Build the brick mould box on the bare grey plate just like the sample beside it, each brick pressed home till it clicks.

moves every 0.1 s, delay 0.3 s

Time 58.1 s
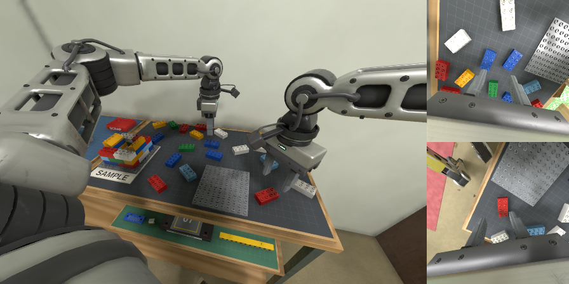C537 R540578308500600500454500589048e588509258 L498579370500600499485499401048e440518330

R500503501
L500500500500500500500
hold
hold
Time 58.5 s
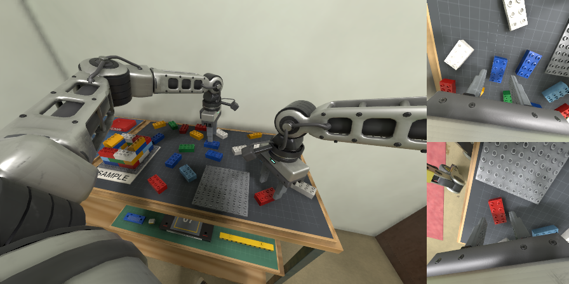C537 R540588311500600500464500593048e587512260 L499588375501600500472500404048e442521331

R500508500
R500517500500499500500
R500520500
R500517500
R500512499
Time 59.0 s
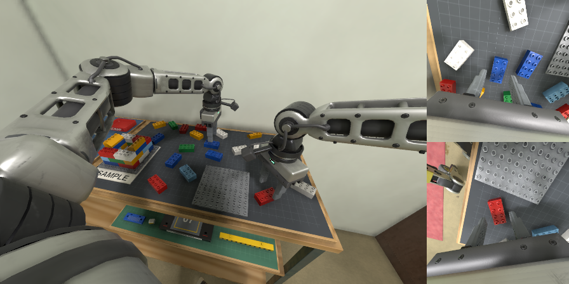C537 R540590311500600500463500593048e587514261 L499588375501600500472500404048e443521331

R500507500500500500460
R500503500500500500460
R500501500500500500460
R500500500500500500490
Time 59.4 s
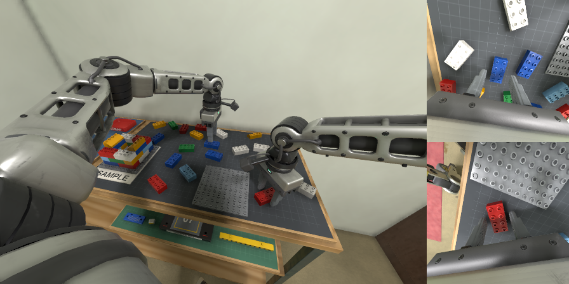C537 R540597311500600500463500593048e587517262 L499588375501600500472500404048e442521331

R500498500500500500490
R497489499500502500490
R490480498500506500500
R475484496500516500500
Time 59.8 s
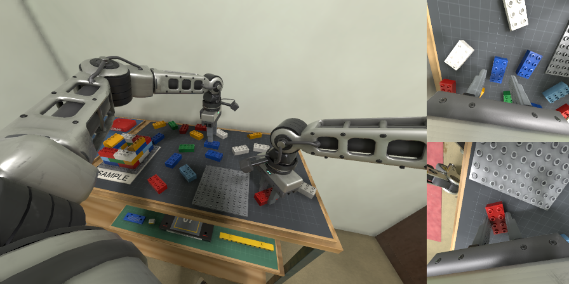C537 R540597311500600500463500593030e586517262 L499588375501600500472500404048e442521331

R460494494500526500500
R454499493500530500500e467490512
R456501493500529500500
R466501495500523501500
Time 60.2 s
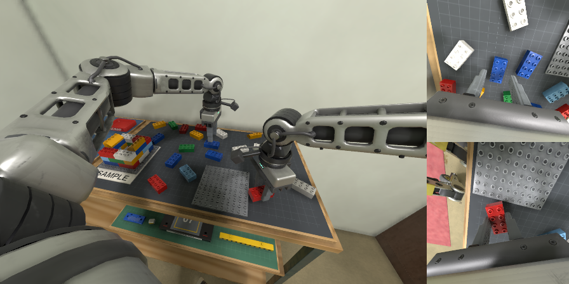C537 R530591309500600500486500599030e580513264 L499588375501600500472500404048e442521331

R477500497500515501500
R489500499500508500500
hold
R500500500
